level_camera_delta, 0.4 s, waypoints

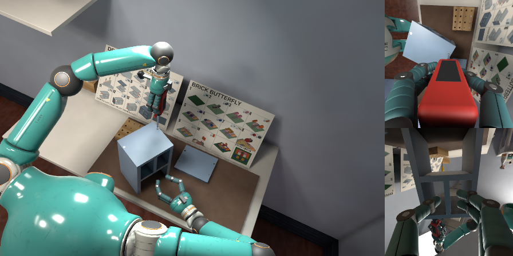R 36 1120 538, -64 1 77, -77 0 -64, 30, tips 0 -24 145, 12 22 146, -12 23 146. L -7 870 725, 1 100 -4, 41 4 91, 35, tips 0 25 144, 12 -27 146, -12 -27 146. Base. Camera 1284, 11 80 58, 99 -13 0

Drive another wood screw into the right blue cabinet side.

R501500501500500500501t500500500i500500500m500500500 L501512502500501501485t500464482i500530489m500530489
